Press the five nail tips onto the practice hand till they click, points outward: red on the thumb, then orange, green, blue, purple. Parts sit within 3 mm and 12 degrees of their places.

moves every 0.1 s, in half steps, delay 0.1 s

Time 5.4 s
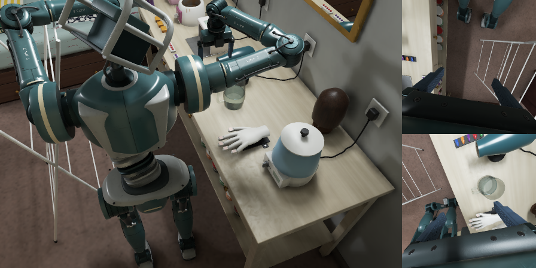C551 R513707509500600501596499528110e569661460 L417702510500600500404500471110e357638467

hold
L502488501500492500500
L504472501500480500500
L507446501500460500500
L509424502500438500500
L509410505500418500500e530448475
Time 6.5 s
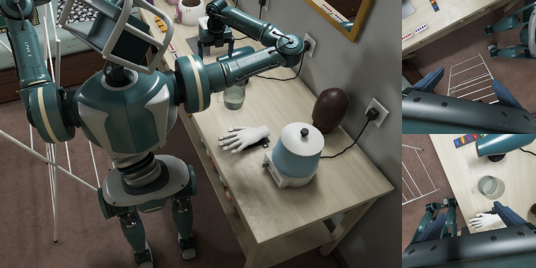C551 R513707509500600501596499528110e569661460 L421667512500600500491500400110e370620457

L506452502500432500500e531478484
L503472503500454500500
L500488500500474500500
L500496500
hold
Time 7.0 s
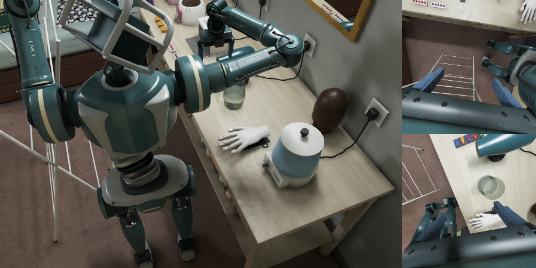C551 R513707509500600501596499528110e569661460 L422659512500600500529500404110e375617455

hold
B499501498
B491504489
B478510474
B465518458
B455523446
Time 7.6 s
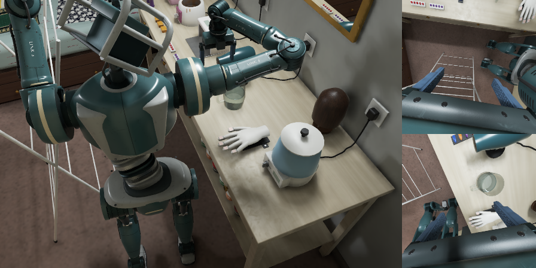C551 R517708500500600500597500523110e570661442 L426660507500600500524500403110e377617451

B451526441
B452525442
B458522449
B468517460
B481510477
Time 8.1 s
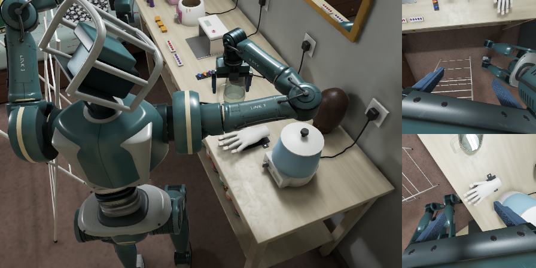C551 R527707456500600501600500503110e568661391 L439659481500600500504500400110e380617437

B494503490
B501498491
B502496480
B500495466
B499494454
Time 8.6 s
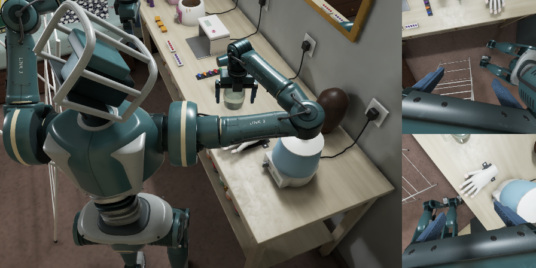C551 R531707448501600500600499496110e569661381 L446660479500600500497500400110e385617440

B499493444
B499492436
B499492429
B499491424
B498490422
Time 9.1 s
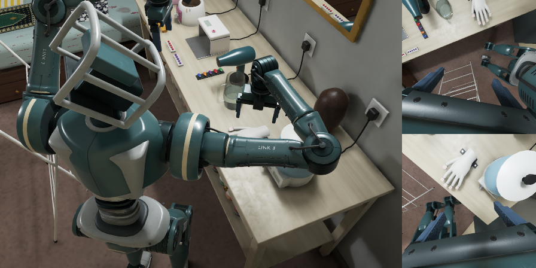C551 R549707423501600500596500473110e571661347 L473660472500600500474500403110e406617449

B498490422
B499491423
B499491426
B499491432
B499492439
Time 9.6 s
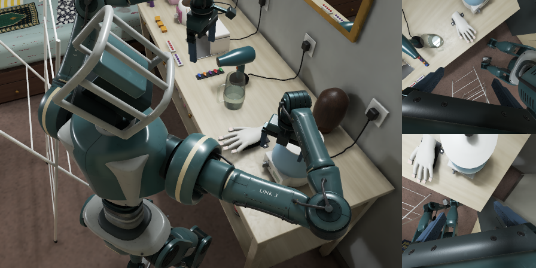C551 R563707387501600500585500447110e563661309 L505660456500600500448500415110e433617453

B500494448
B500495459
B500497470
B500498482
B500500491
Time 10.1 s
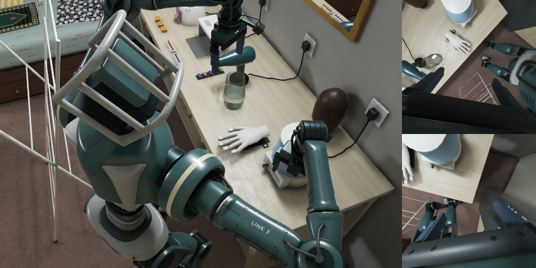C551 R567707366501600500575500434110e555661292 L520659443500600500435500424110e447617452

B502503490
B506509479
B510515464
B513521451
B516525440
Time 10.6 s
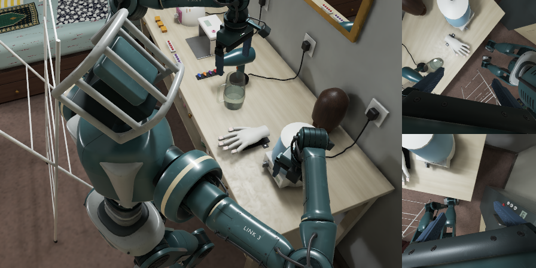C551 R565707362501600500571500430110e549661289 L523659442500600500430500428110e451617456

B518528432
B520529427
B520530425
B520530426
B519529429
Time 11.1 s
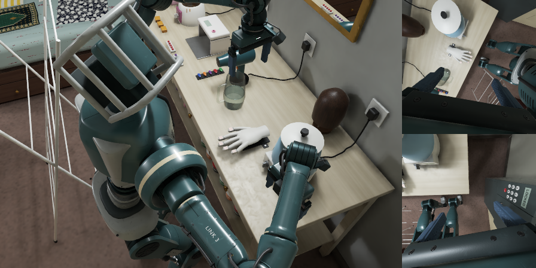C551 R555707349501600500549500413110e516661283 L537659437500600500413500451110e473617471

B518526436
B515522444
B512518455
B508513468
B504507482
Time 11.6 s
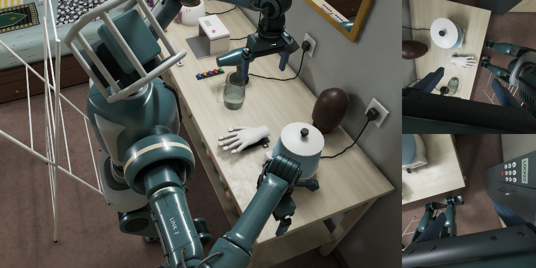C551 R545707341501600500529500404110e495661284 L546659431500600500405500470110e489617477

hold
hold
hold
hold
L496506512500494500460
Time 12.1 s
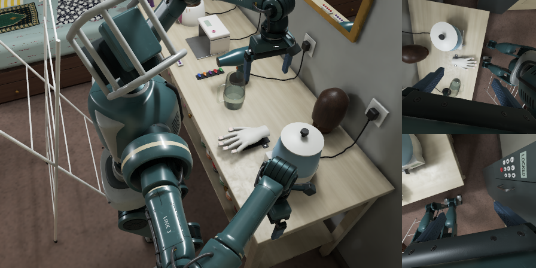C551 R543707340501600500528499404110e494661284 L546659430500600500404500472110e489617477

L489516527500484500460
L481530552500468500460
L474542574500456500460
L466550590500446500460e451490574
L461556597500442500460e442490572
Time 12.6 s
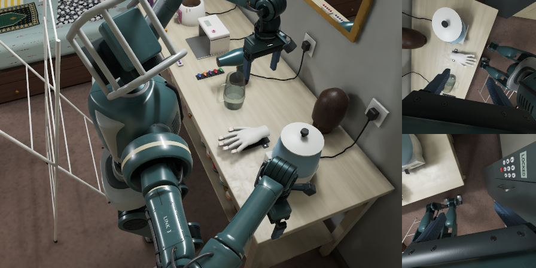C551 R543707340501600500528500404110e494661284 L543666441500600500412500452080e485615488

L458558597500440500460e444502576
L459558598500440500460e454522586
L458560600502438501500e460540594
L458560600500438503500e462556598
L459560598500440500500e458564594
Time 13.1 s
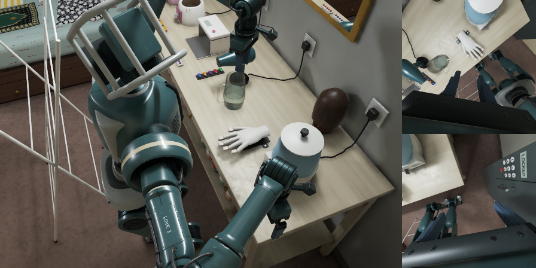C551 R543707340501600500528500404110e494661284 L530683469500600500456500410030e469622515

L461560597500440500500e452568585
L461560597502440501500e450580581
L459562598502438501500e447590575
L461562600502438501500e439586564
L462562598500440500500e436586551
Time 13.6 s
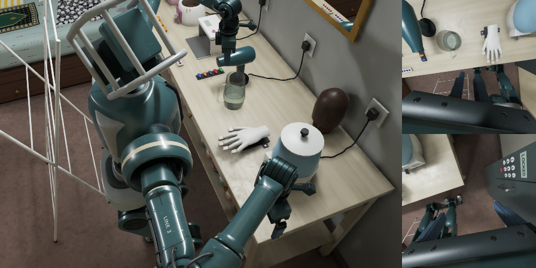C551 R544707340501600500528500404110e494661284 L520700495500600500512500401022e454644536

L462562598502440501500e435580540
L463562596502440501500e435580530
L465564598502440501500
L467564599500440500500
L467564599500440500500
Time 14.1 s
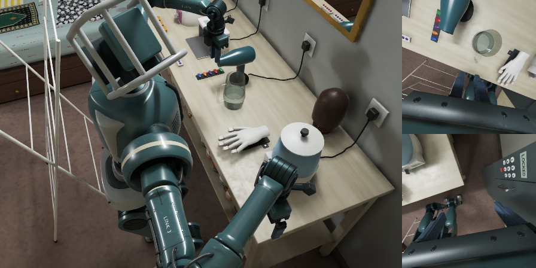C551 R543707340501600500528500404110e494662284 L510717522500600499563500422022e437664544

L469566599503438500500
L472568598503438500500
L478568598502440501500
L482570599500440500500
L489572596500440500500
